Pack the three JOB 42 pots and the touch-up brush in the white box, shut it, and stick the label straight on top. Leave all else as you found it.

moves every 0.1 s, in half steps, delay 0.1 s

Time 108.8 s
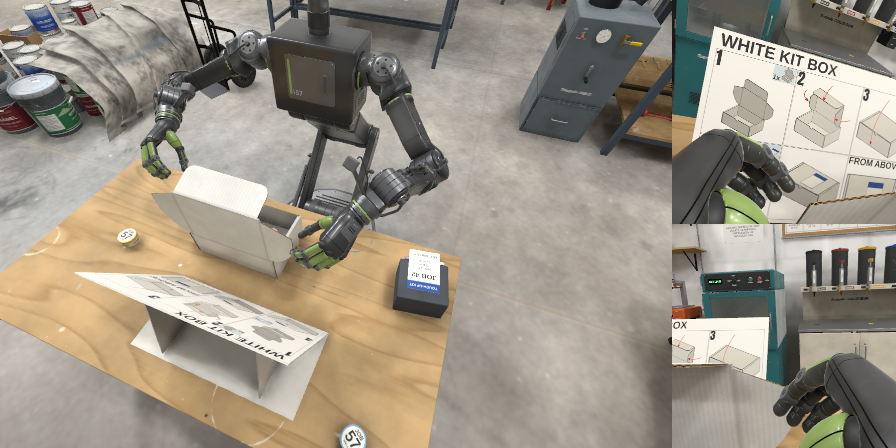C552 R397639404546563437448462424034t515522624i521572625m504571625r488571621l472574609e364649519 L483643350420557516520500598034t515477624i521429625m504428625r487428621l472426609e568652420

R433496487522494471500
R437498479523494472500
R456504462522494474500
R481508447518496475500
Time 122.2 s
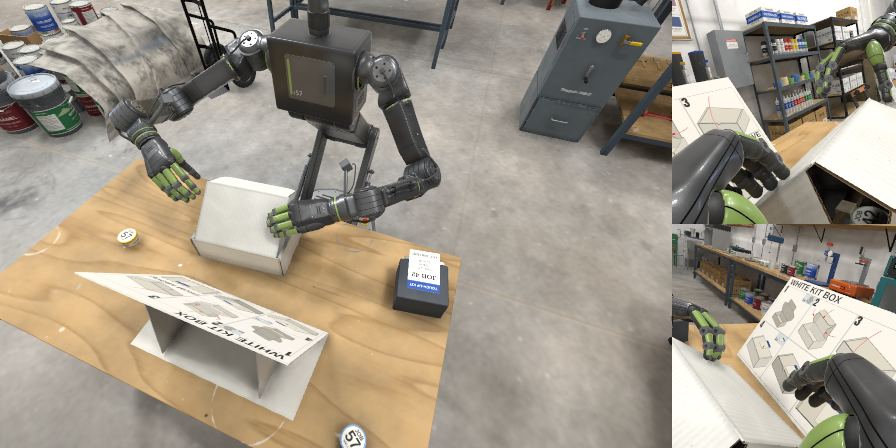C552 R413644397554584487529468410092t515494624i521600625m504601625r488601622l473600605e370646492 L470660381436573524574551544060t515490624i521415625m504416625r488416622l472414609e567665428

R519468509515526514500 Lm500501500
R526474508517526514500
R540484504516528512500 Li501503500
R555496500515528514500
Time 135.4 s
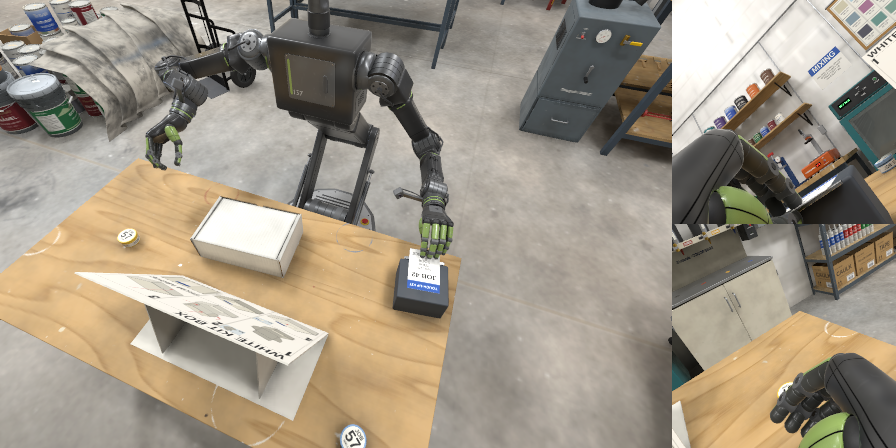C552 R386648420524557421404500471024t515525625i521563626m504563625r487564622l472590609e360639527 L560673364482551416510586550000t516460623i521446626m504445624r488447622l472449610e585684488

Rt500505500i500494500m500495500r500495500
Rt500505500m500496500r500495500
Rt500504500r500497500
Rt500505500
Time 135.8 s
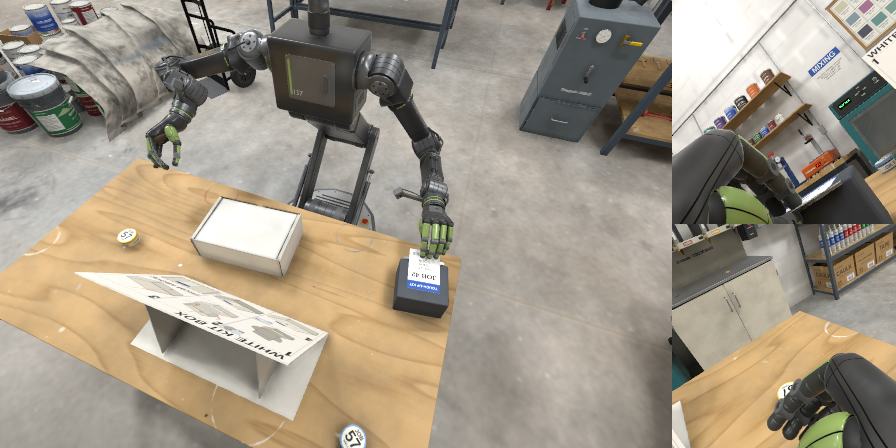C552 R386648420524557421404500471013t515530625i521557626m504558625r487558622l472590609e360639527 L560673364482551416510586550000t516460623i521446626m504445624r488447622l473449610e585684488

Rt500505500
Rt500505500
Rt500503499i500498499m500499500
Rt500500499i500500499m500499500l500497500
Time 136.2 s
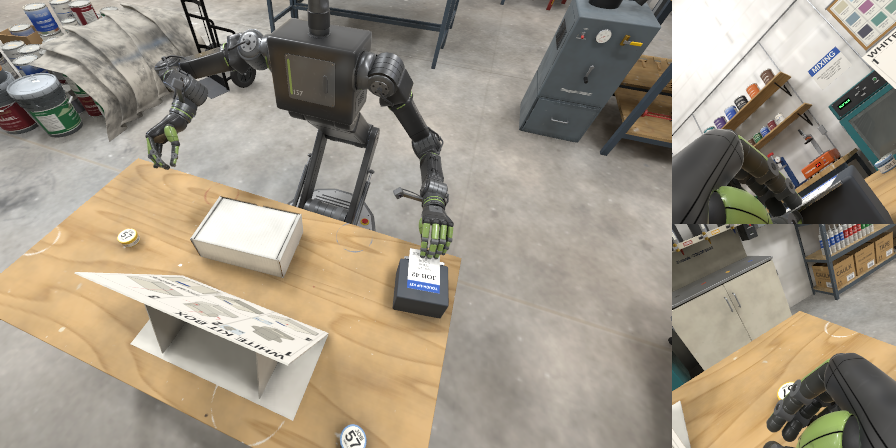C552 R386648420524557421404500471006t515536625i521556626m504557625r488557622l472590609e360639527 L560673364482551416510586550000t516460623i521446626m504445624r488447622l473449610e585684488

Rt500501500i500501500l500471501
R509502487501494501500 L501488501
R526508467504480504500l500484500 L502462504
R539510452506470505500l501493499 L500440506
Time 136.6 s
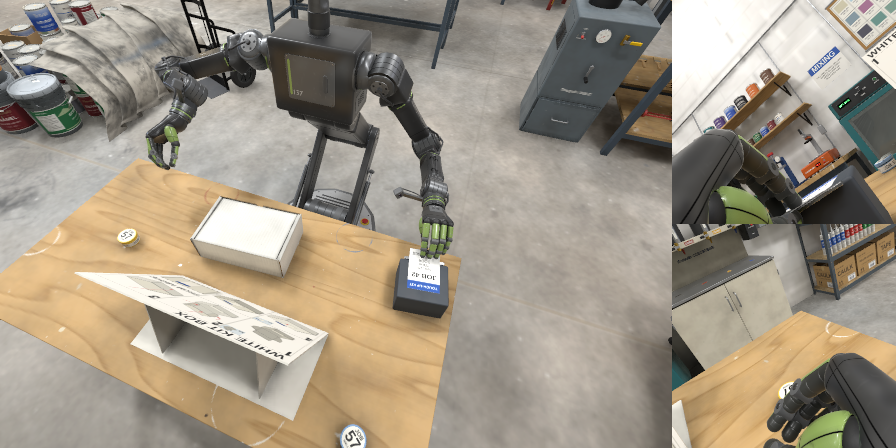C552 R387648418525558422405500469004t515537624i521556625m504556625r487557622l472566611e360640526 L560672364482551416510586550000t516459623i521446626m504446624r488447622l473449610e585684488

R542510449506466505500l501496499 L502430507t501492498i499508497
R542512449506466505500 L499430507t501493498e481510477
R542512446506466505500 L492432506e479510472
R542512446506464505500 L465444508e464518469
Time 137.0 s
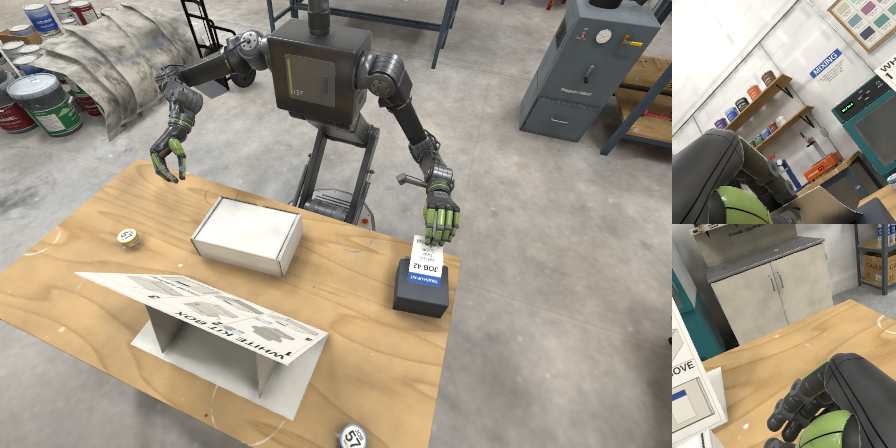C552 R397651408540563433415498447004t515538624i521557625m504556625r487557622l473559609e362643517 L560658365482552416510586551000t515458623i521448625m504446624r488450621l473449610e581686484

R542512446506464505500 L428464512499502499500e434534468
R542510446506466505500 L401480515e411540472
R542510446506466505500 L394486516500502500500e404534476
R544510448506466505500 L394486516e406526481
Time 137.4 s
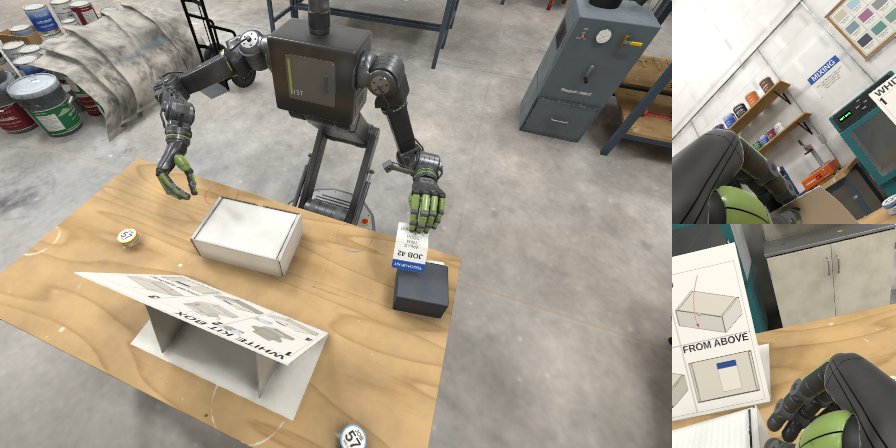C552 R407654396553568449433498426004t515538624i521557625m504556625r487557622l473559609e365644505 L546650367482551416511586550000t515458623i520448625m504446624r488450621l473449610e568692477

R544512448504466507500 L394486516500502500500e427516484
R544512448504468507500 L393488518500504500500e451508487
R545510449506468505500 L395488519e461504486
R536506462504474504500 L397490519e463502484
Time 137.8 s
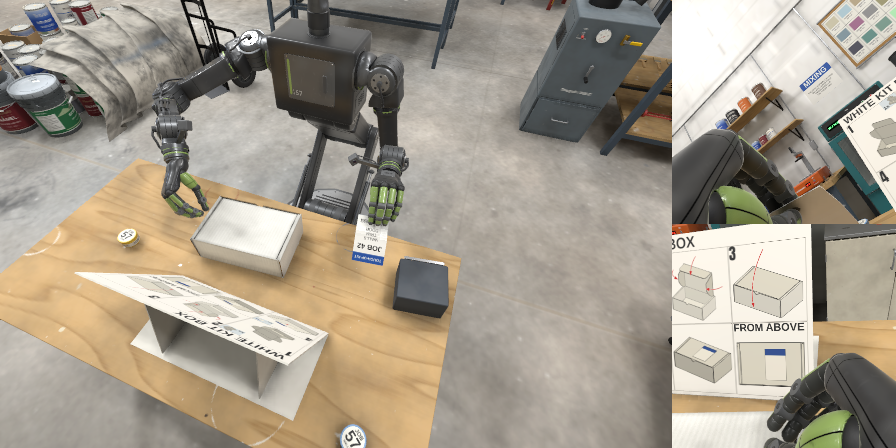C552 R416657384561572468454499411004t515538624i521557625m504556625r487557622l473559609e370643491 L522648371481552417512586550000t515458623i520448625m504446624r488450621l473449610e551696474

R515500484 L396490520499502499500e464500483
R503498500 L395492522499504499500e465498479
L395492522e465496476
L396494523500502500500e465494470
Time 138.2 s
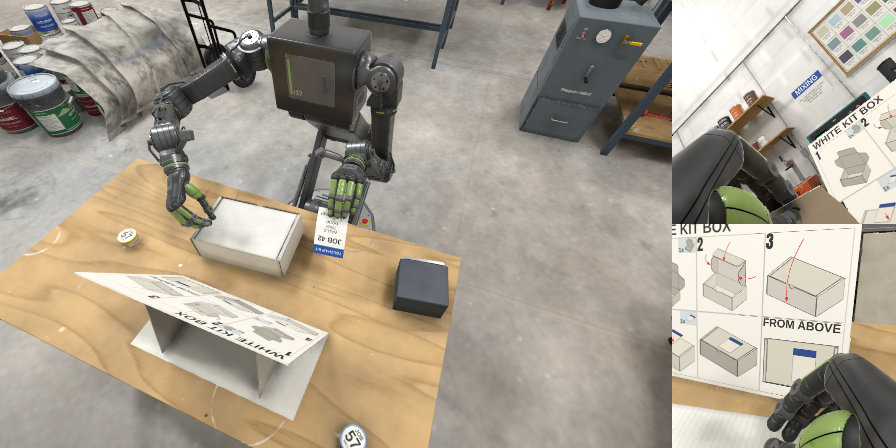C552 R421659379563574476465500406004t515538624i521557625m504556625r487557622l473559609e373642484 L496646375479552417513586550000t515458623i520448625m504446624r488450621l473449610e540696469

L397496522500502500500e466492466
L399496523e469488460
L398496525500504500500e469484454
L398498525e467480450
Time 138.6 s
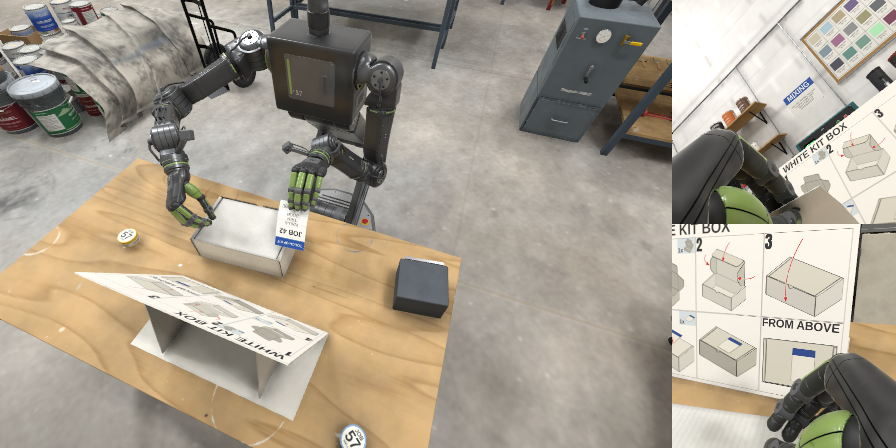C552 R421659379563574476464500407004t515538624i521557625m504556625r487557622l473559609e373642484 L473645380479551417513586550000t515458623i520448625m504446624r488450621l473449610e532694460

L399498523e464474445
L405496523500502500500i500509496m500502500e463468443
L414498521e463468449
L441498516500502500500e470476464
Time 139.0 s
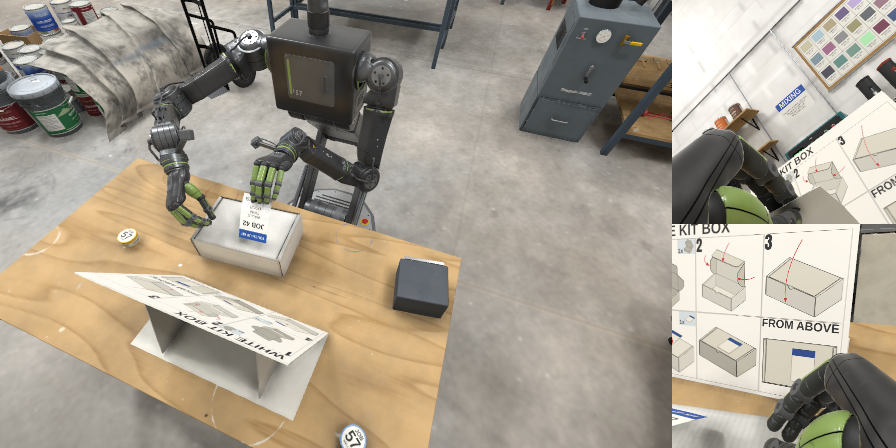C552 R421659379563574476464500407004t515538624i521557625m504556625r487557622l473559609e373642484 L453645385477551417513586550000t515458623i521448625m504445625r488450621l473449610e525689451

L476496508e488488483
L497498503
hold
hold
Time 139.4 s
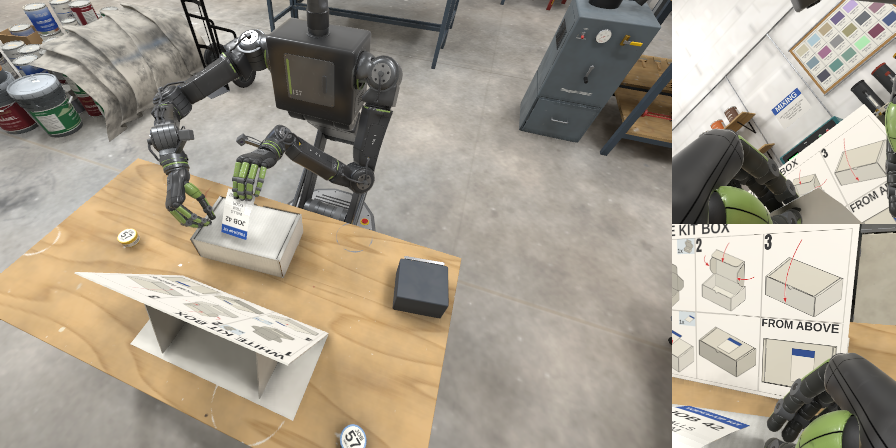C552 R421659379563574476464500407004t515538624i521557625m504556625r487557622l473559609e373642484 L444645387477551417514586550000t515458623i521448625m504445625r488450621l473449610e522686447

hold
Li499508497m501503499
L507498501
hold
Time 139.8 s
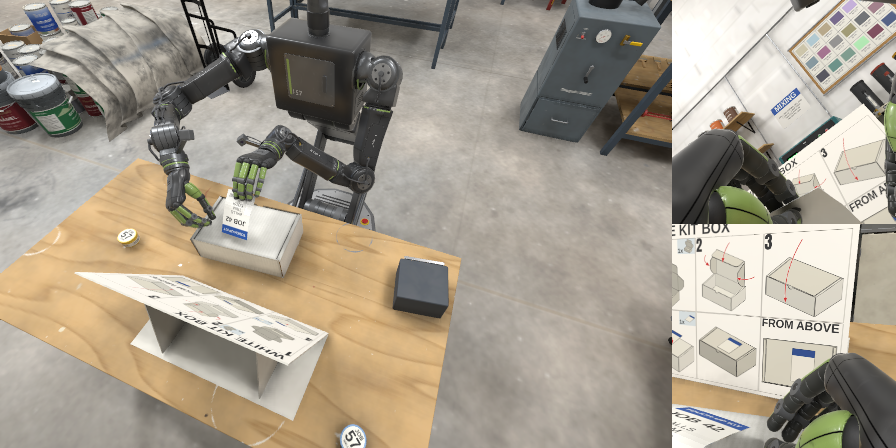C552 R421659379563574476464500407004t515538624i521557625m504556625r487557622l473559609e373642484 L444645387477552418514586550000t515458623i521448625m504445625r488450621l473449610e522686447

hold
hold
L499516501e512498490
L497534503500502500500e525498485
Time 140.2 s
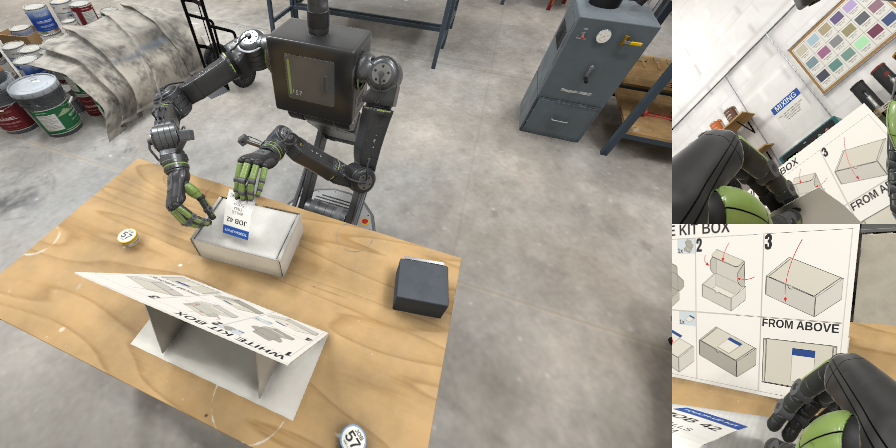C552 R421659379563574476464500407004t515538624i521557625m504556625r487557622l473559609e373642484 L445645387477552418514586550000t515459623i521448625m505446625r488450621l473449610e522686447

L500540506e525504496
L502540510e520510511
L505538515
L506536520
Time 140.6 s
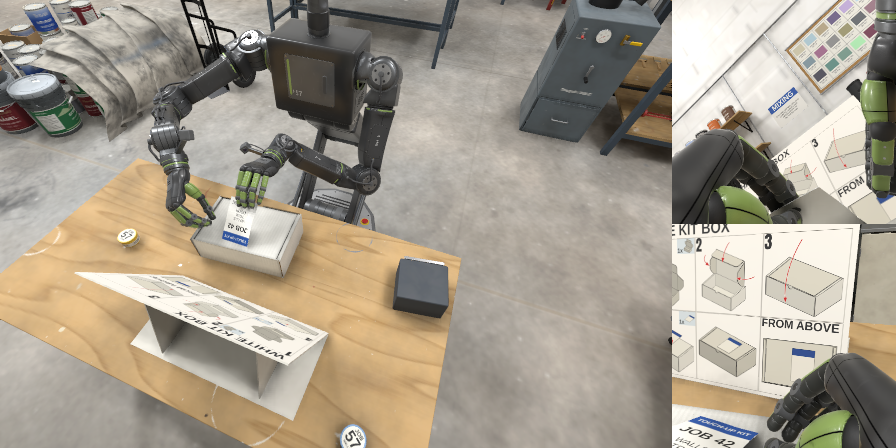C552 R421659379563574476464500407004t515538624i521557625m504556625r487557622l473559609e373642484 L444654388476551418514586549000t515459623i521448625m505446625r488450621l473449610e527687446

L506536520
L508534518
L506522511
hold
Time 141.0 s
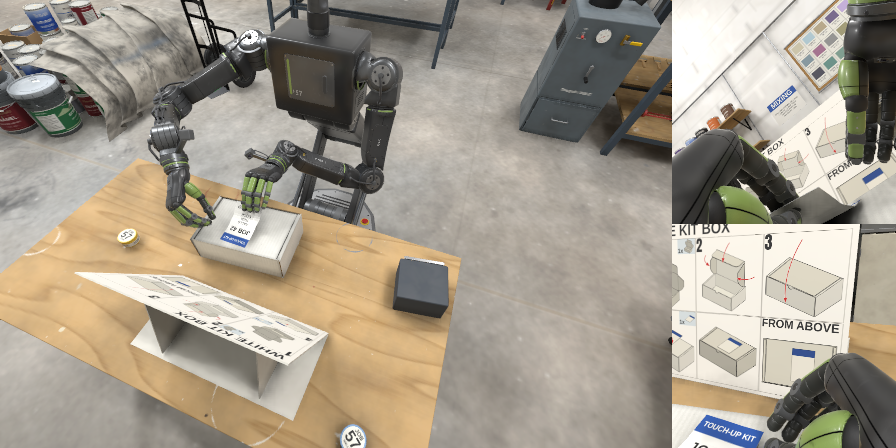C552 R421659379563574476464500407004t515538624i521557625m504556625r487557622l473559609e373642484 L445662392476551418514586549000t515459623i521448625m505446625r488450621l473449610e531690451

hold
Lm500503498
L501496501
L501488499
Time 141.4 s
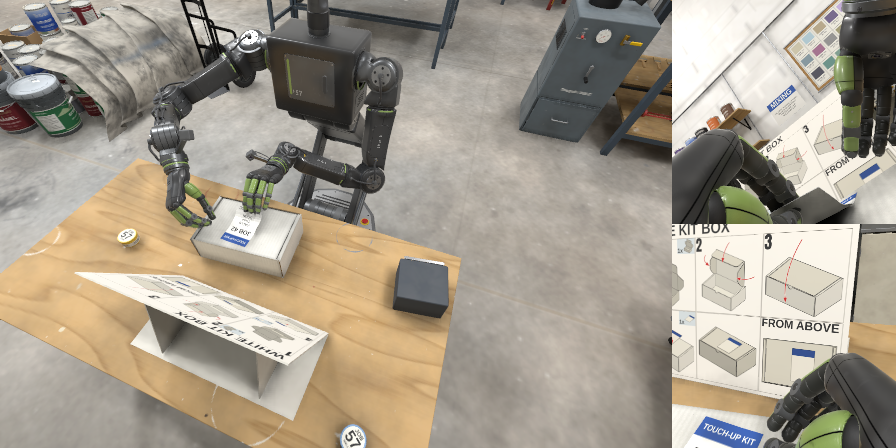C552 R421659379563574476464500407004t515538624i521557625m504556625r487557622l473559609e373642484 L445663392476552418514586549000t515459623i521448625m505446625r488450621l473449610e531690452

L500480494
L500478492
L500478492
L500478492
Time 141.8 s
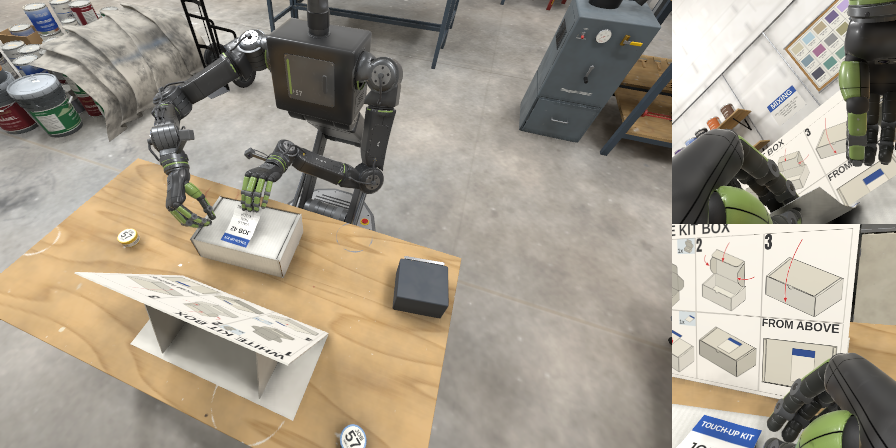C552 R421659379563574476464500407004t515538624i521557625m504556625r487557622l473559609e373642484 L445660391476552418514586550000t515459623i521448625m505446625r488450621l473449610e530689450

L500480492
L500478492e494490483
L500478492
L501478493
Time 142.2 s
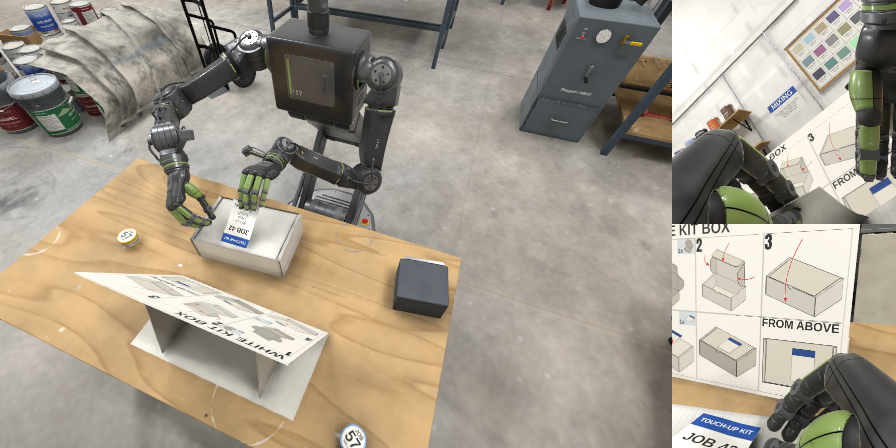C552 R421659379563574476464500407004t515538624i521557625m504556625r487557622l473559609e373642484 L444656389476552418514586549000t515459623i521448625m505446625r488450621l473449610e528688448

L500478494
L500476497
L501476499
L503476500
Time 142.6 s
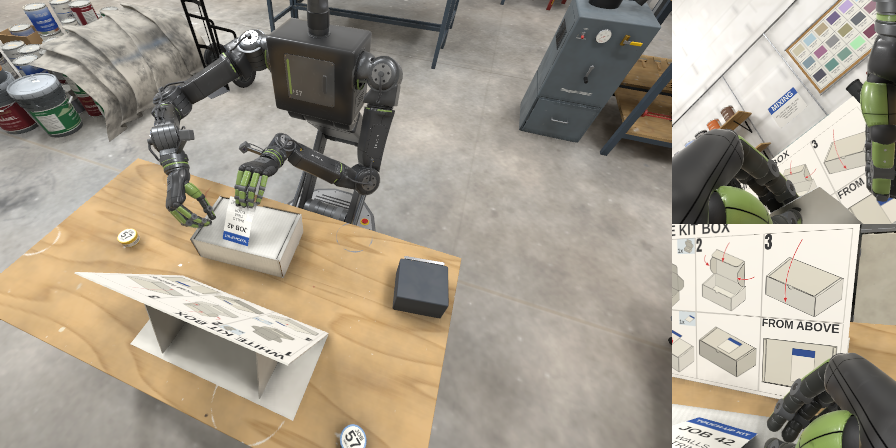C552 R421659379563574476464500407004t515538624i521557625m504556625r487557622l473559609e373642484 L444651387476552418515586550000t515459623i521448625m505446625r488450621l473449610e526686446

L503476500
L503476500
L503476503
L503476503
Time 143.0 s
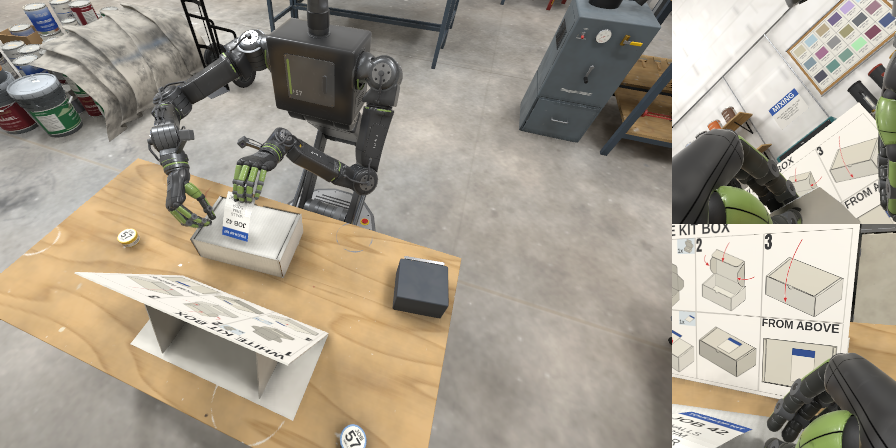C552 R421659379563574476464500407004t515538624i521557625m504556625r487557622l473559609e373642484 L444646387476552418515586550000t515459623i521448625m505446625r488450621l473449610e524685444

L503478500
L503486500
hold
Lt502493498
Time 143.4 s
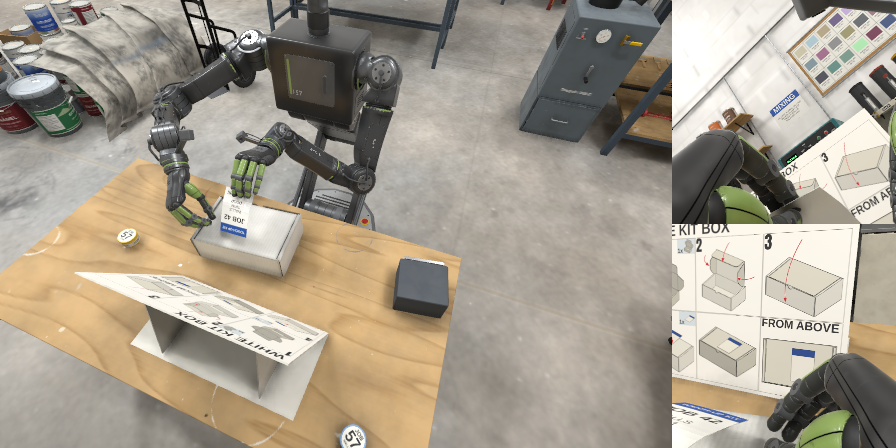C552 R421659379563574476464500407004t515538624i521557625m504556625r487557622l473559609e373642484 L444643387476552418515586550000t515459623i521448625m505446625r488450621l473449610e522683443

hold
L501498501500498500500
L501504501500490500500
L499514501499482501500e478500509
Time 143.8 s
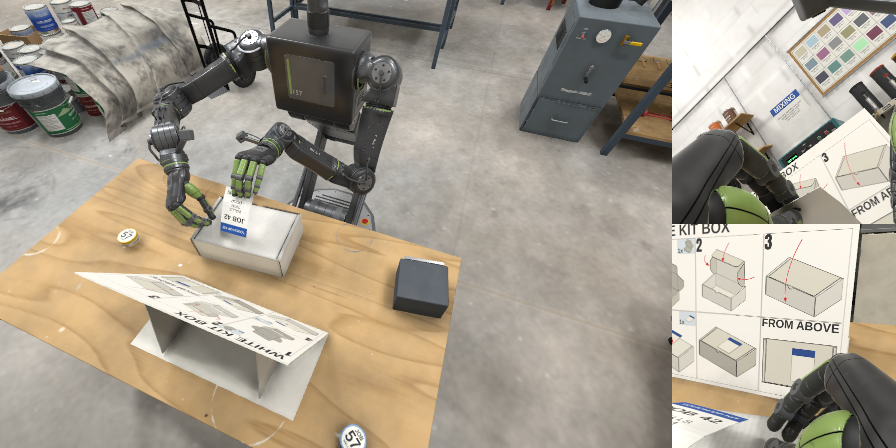C552 R421659379563574476464500407004t515538624i521557625m504556625r487557622l473559609e373642484 L444643387476552418514586550000t516459623i521448625m505446625r488450621l473449610e521683443

L499526501499482501500
L501534501500488500500
L503540506
L503542508
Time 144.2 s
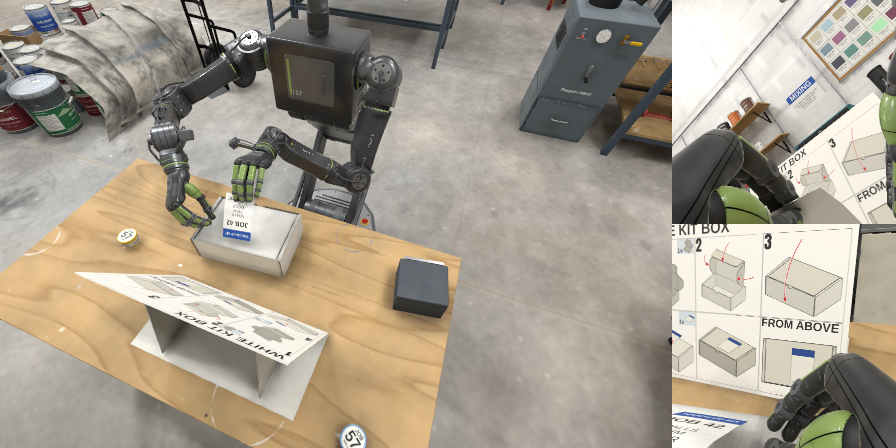C552 R421659379563574476464500407004t515538624i521557625m504556625r487557622l473559609e373642484 L444648387486551415508586551000t516459623i521448625m505446625r488450621l473449610e518685446

L505542513
L505538518
L506538522
L505536521e516510512
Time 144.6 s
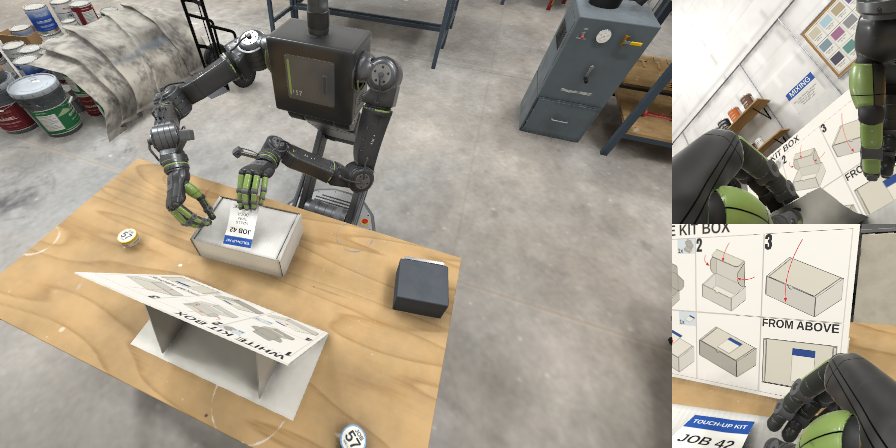C552 R421659379563574476464500407004t515538624i521557625m504556625r487557622l473559609e373642484 L444658390486551415508586551000t516459623i521448625m505446625r488450621l473449610e522688451

L505520513
L503506503
hold
hold
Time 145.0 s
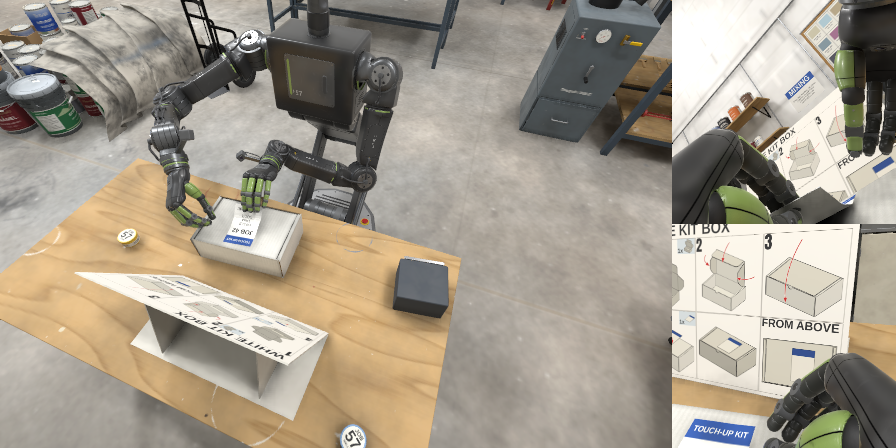C552 R421659379563574476464500407004t515538624i521557625m504556625r487557622l473559609e373642484 L445663393486551415508586551000t516459623i521448625m505446625r488450621l473449610e524689452

hold
hold
R531498493 Lt501496499i499505498m500502499
R560498482 Lt499500500i500501500m500501500
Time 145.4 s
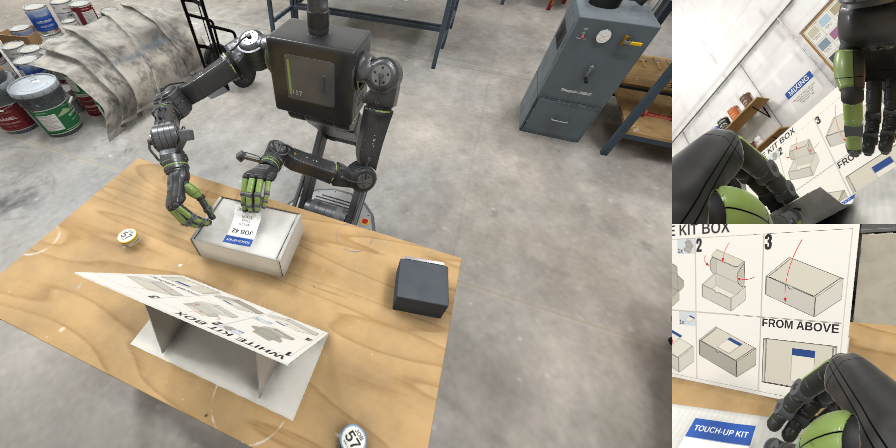C552 R421659379563574476464500407004t515538624i521557625m504556625r487557622l473559609e373642484 L445663392486552415508586551000t516459623i521448625m505446625r488450621l473449610e524689452

R580500473 Lt500502500i500498500m500498500r500498500l500498500
R585502470e541498451 Lt500504500i500496500m500495500r500495500l500495500
R583506473 Lt500508500i500487501m500492500r500492500l500488500
R569512479500502500500 Lt500509500i500491500r500491500l500490500
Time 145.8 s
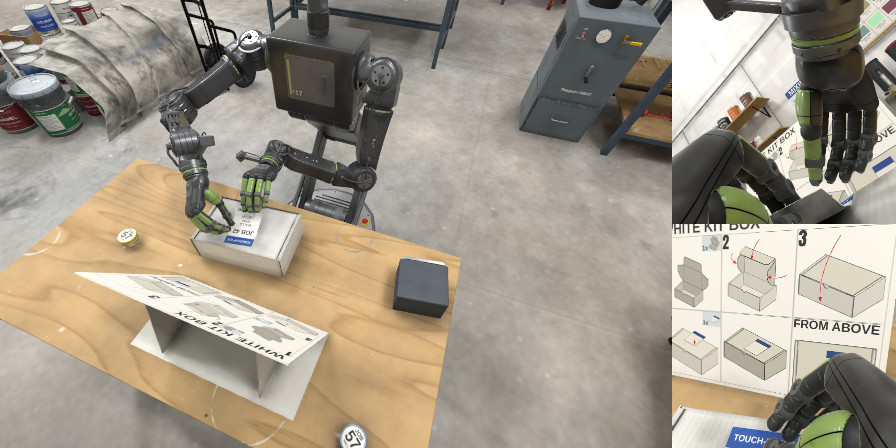C552 R439659373563574476465500406004t515538624i521557625m504556625r487557622l473559609e383642473 L445663392486552415508586551003t515462624i521445625m505443624r488446621l473446610e524689452

R542524490 Lt500509501r500493500
R517530499 Lt500507501l500496500
R505520510 Lr500498501
R506512520 Lt500502500
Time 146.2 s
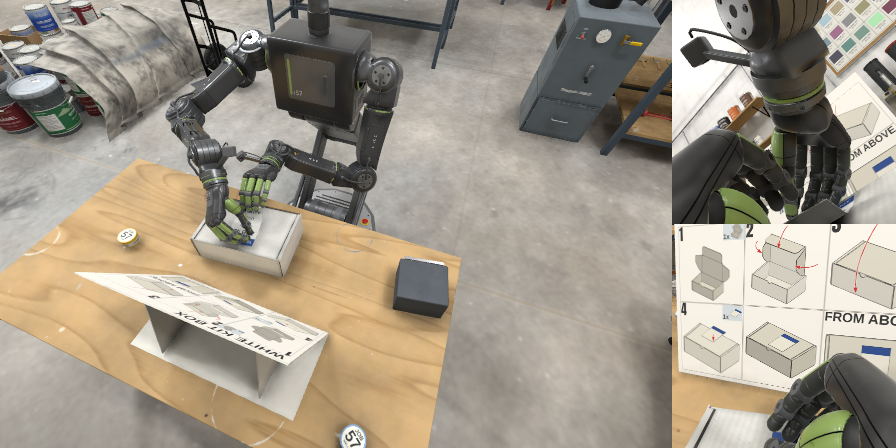C552 R446663370563574475464500407004t515538624i521557625m504556625r488556621l474559609e386645471 L445663392486552415508586551019t515472624i521438625m504438625r488438621l473437610e524689452

R508512524l498500500 Lt499500500
R508512524 Lt500499500
R506510517 L503498503t500498500
Rl498500500 L504498507t500498500
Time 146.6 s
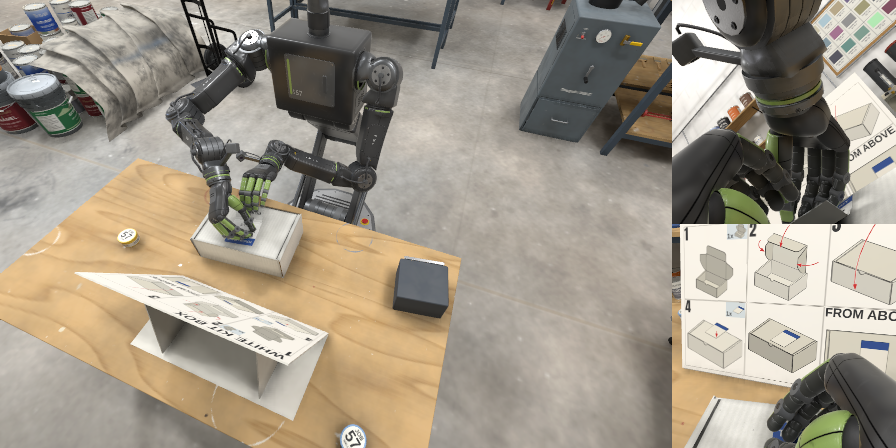C552 R447664374562574475464499407004t515538624i521557625m504556625r488557621l474559609e385646473 L445663393486552415508586551020t515473625i521438625m504438625r488437622l472435610e524689452

L504498507t500498499
Rl497500500 L503498506t499498499
L502496507t499498500
R502510504r499501501 L503496508t499498500
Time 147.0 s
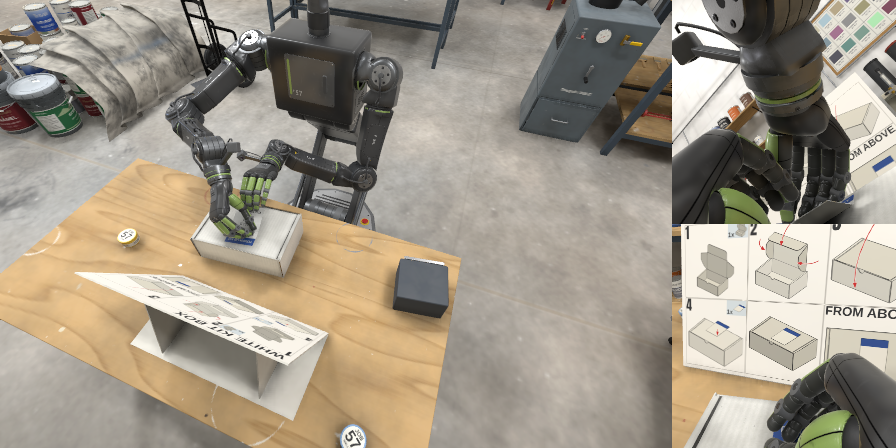C552 R447664375562574475464499407004t515538624i521557625m504556625r488556621l474558609e385646473 L445663393487552415508586551018t516471624i521438625m504438625r488437622l472435610e524690453

Rl496501501
hold
Rr499502501l496502501
Rr499503501
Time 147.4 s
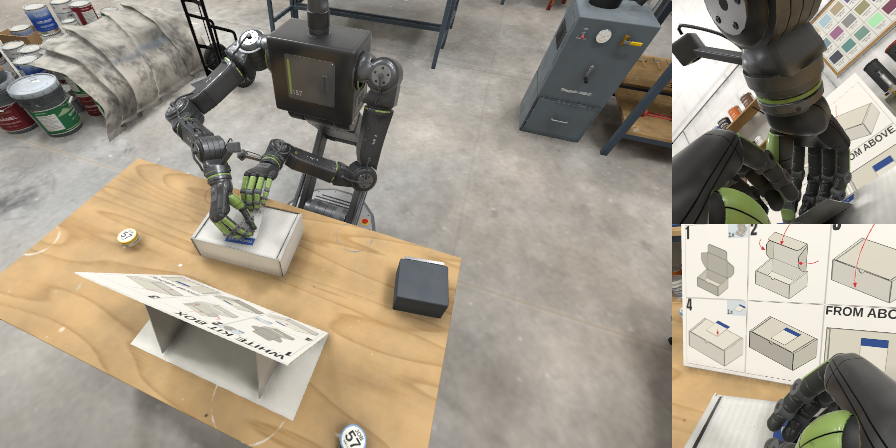C552 R447664375562574475464499407004t515538624i521557625m504556625r487556621l473558609e385646473 L445663394486551415508586551017t515470624i521438625m504438625r488437622l472435610e525690453

Lt499499500
L502498504
L503498506
Rr500503502 L503498506
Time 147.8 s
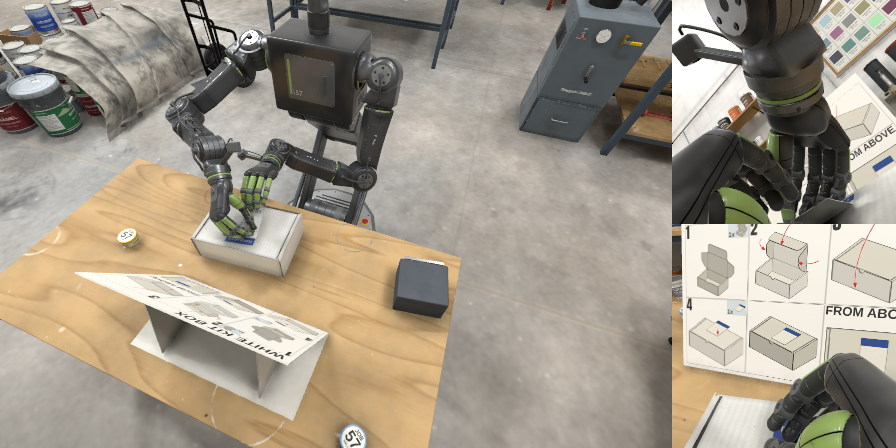C552 R447664375562574475464499407004t515538624i521557625m504556625r487556621l473558609e385646473 L445663394486552415508586551017t515469625i521438625m504438625r488437622l472435610e525690453

Rl495502501 L502496507
L503498508
Rr499504502 L504500507t501500500
Rl495502500 L504500507
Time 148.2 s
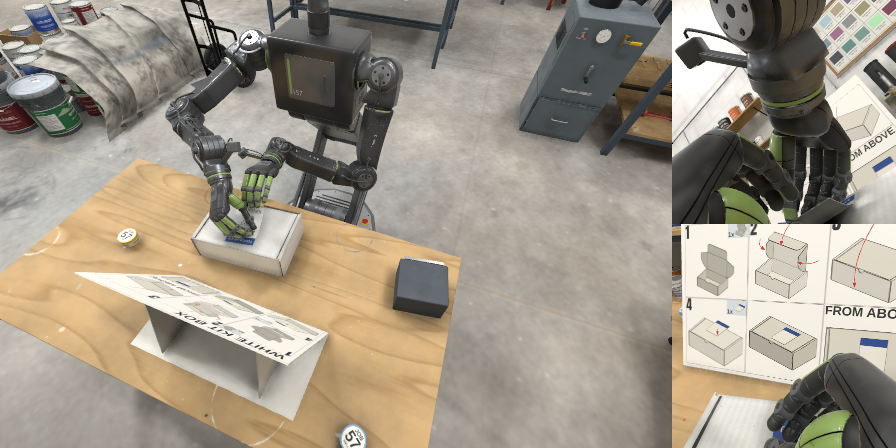C552 R447664375562574475464499407004t515538624i521557625m504556625r488556622l473558609e385646473 L446663396486551415508586551016t515469624i521438625m504438625r488437622l472435610e525690454

L505498510
L505496515
R503512506 L509494520
R506510517r499505502 L528486523500502500500
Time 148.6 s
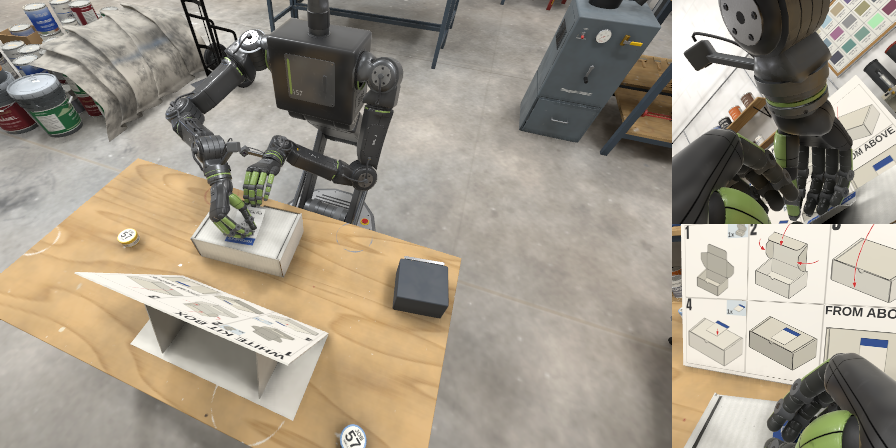C552 R447664375562574475464499407004t515538624i521557625m504556625r487556622l473559609e385646473 L447662399486552415508586551016t515469624i521438625m504438625r488437622l472435610e525691456

R510512531 L549478518500504500500
R513514539l496500501 L572474493500508500500e569500485
R514514541r500499499 L587468469500510500500e592490469
R514514541r500497499l496499500 L593466459500512500500e602480464
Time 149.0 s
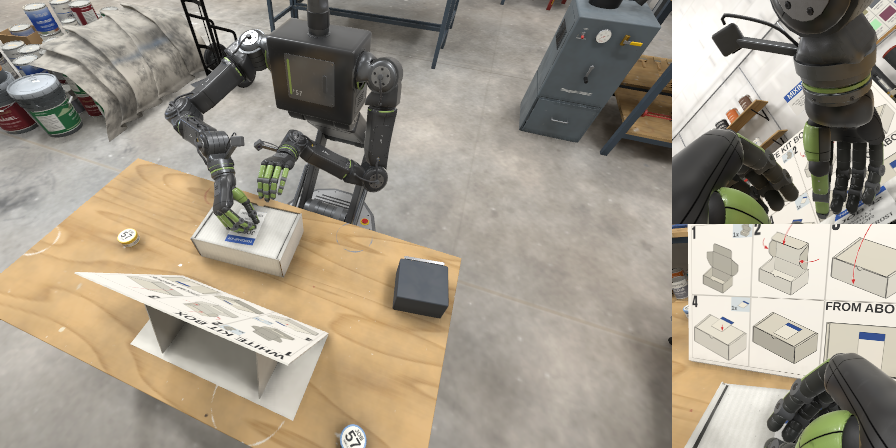C552 R448663380562574474464498407004t515538624i521557625m504556625r487562623l471560610e383647475 L458658399483552416511586551016t515469624i521438625m504438625r488437622l472435610e534692455

R514514541r500496499l496498500 L595466457500512500500e608472467
R511512541l496498500 L593464459500512500500e614462472
R511512541r500497499 L591464459500512500500e617450478
R511512541l495499500 L582468462500510500500e610444482
